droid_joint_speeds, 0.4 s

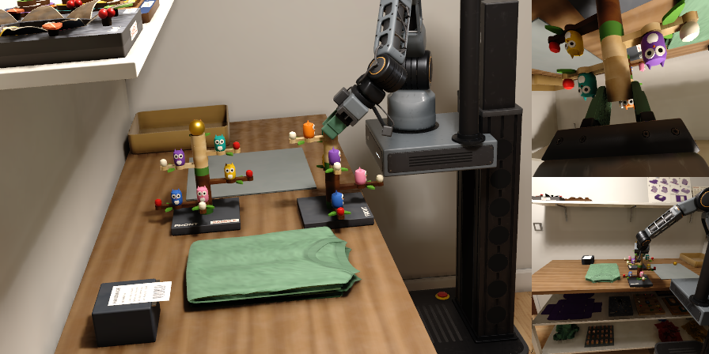R joints -70 20 111 -59 57 117, 336 370 1048, 72 -12 -69, 17 99 0, 34. Torso joints 524. Base. Camera 524 2159 1594, -1 -94 -34, -100 4 -8

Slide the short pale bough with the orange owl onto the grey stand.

[0.00, 0.00, 0.00, 0.00, 0.00, 0.00, 0.50, 0.000, 0.000, 0.000, 0.000]
